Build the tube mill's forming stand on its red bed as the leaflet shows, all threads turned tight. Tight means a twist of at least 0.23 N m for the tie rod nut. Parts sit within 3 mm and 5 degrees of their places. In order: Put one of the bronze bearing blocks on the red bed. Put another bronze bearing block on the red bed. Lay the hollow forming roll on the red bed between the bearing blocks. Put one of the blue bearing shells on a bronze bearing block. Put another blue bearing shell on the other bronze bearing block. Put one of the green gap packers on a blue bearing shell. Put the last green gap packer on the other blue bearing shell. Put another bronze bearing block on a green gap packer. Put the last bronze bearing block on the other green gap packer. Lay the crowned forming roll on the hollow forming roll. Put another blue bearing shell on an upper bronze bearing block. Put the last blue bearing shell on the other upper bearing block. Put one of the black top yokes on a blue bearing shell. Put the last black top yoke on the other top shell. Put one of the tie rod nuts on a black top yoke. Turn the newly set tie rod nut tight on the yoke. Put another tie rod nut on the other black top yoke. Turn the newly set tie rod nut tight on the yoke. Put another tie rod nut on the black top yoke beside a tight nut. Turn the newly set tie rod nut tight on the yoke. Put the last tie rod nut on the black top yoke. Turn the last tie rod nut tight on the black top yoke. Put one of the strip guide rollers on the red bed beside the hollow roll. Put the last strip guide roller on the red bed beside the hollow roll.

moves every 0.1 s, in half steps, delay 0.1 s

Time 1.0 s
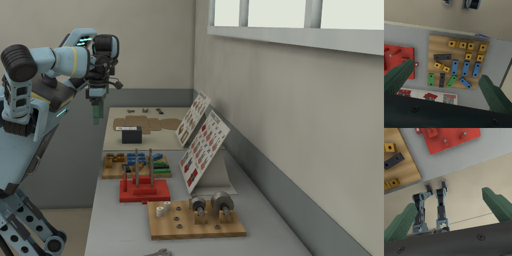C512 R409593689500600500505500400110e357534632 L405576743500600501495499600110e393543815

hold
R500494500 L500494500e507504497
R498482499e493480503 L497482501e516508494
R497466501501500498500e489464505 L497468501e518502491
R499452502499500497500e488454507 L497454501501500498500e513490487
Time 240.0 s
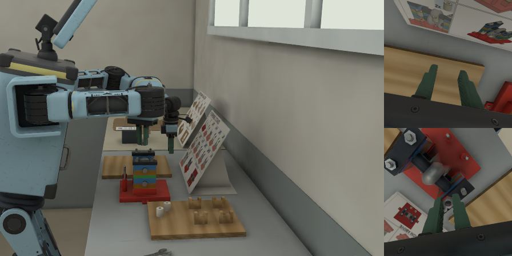C512 R449615694500600500406500533016e467560618 L476641754500600500514500401036e409562781

R486514507502490501500
hold
R500500500500500500500
hold
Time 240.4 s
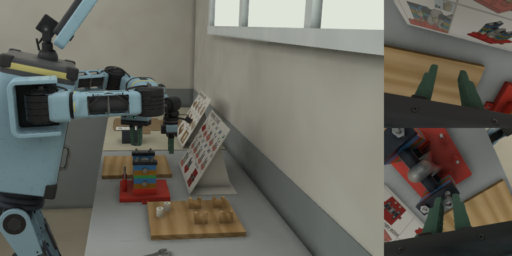C512 R444617696500600500402500522016e466561622 L476640754500600500515500401036e409562781

R500502500
R501510498
R501520498
R501522498
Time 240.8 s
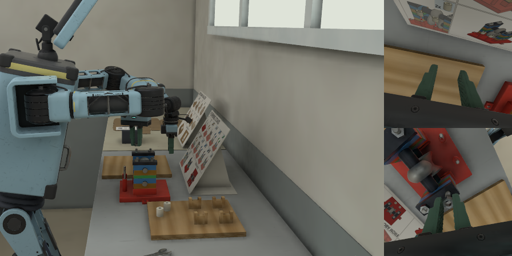C512 R444618696500600500402500522016e466562622 L476640754500600500515500401036e409562781

R500518500
R498512499
hold
hold
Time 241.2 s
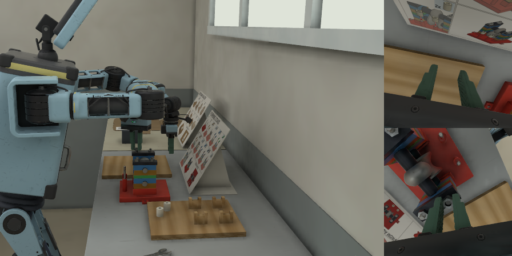C512 R444622696500600500402500522016e466564621 L476641754500600500515500401036e409562781

hold
hold
hold
R502498501
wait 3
R500502500
R501504498
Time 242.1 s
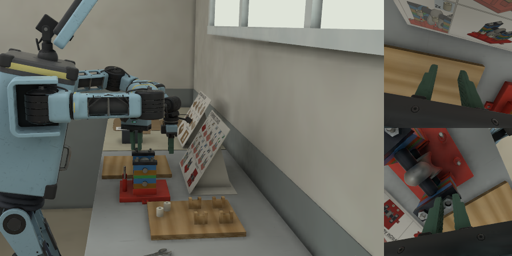C512 R445622696500600500402500522016e466564621 L476640754500600500515500401036e409562781

R501506498
R500506500500508500500
R500502500500546500500
R500502500500588500500e498498503
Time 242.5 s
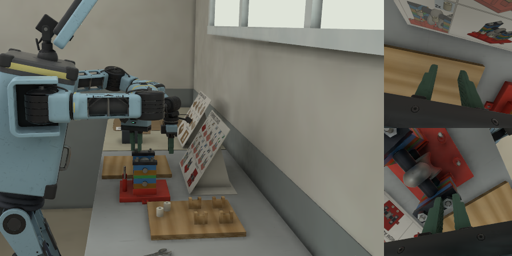C512 R444623696500600500403500524016e466564621 L476640754500600500515500401036e409562781

R500502500499610497500
R502502501499614497500
R502502501501616498500e501502503
R502502501501618498500
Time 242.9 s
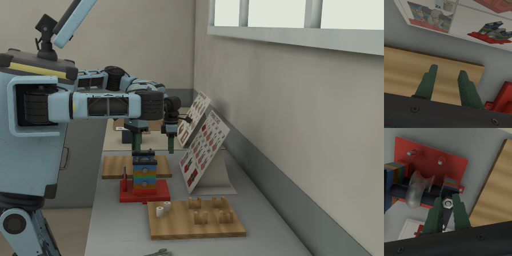C512 R444623696500600500446500584016e466565622 L476640754500600500515500401036e409562781

R502502501501616498500
R502502501501618498500e499498502
R503502499501616498500
R503502499501616498500
